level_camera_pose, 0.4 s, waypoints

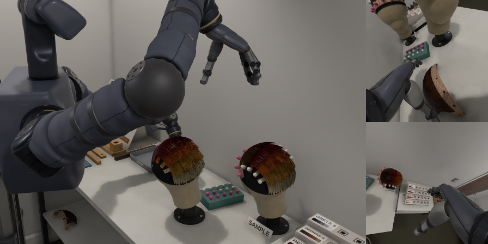R 115 230 896, 0 100 0, 98 0 21, 96, tips 15 -12 123, 21 106 124, 4 106 125, -13 107 122, -28 104 102. L 4 788 1499, -7 100 -6, -68 -1 74, 96, tips 15 36 106, 21 -130 107, 4 -130 108, -13 -130 105, -30 -123 86. Base. Camera 849, 1 36 93, 100 -3 0
R529558474500600500598500521096t500500500i500500500m500500500r500500500l500500500 L501697625493600494432499574096t500500500i500500500m500500500r500500500l500500500 B500500500

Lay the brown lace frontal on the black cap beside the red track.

L501706625492600494431499573096t500500501l499498497
